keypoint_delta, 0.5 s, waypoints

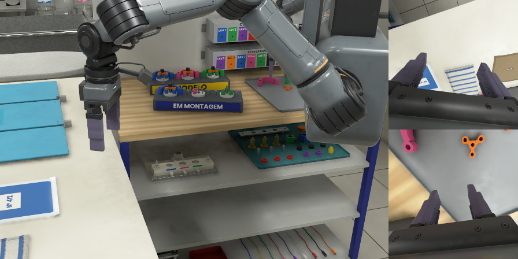R 368 679 2037, -1 100 -1, 100 0 -10, 52. L -180 464 972, 0 100 0, -17 0 -99, 94. Base. Camera 770, 1 42 91, 100 -2 0

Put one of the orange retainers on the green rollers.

R644538585502500505501499499 L500500500 B500500500
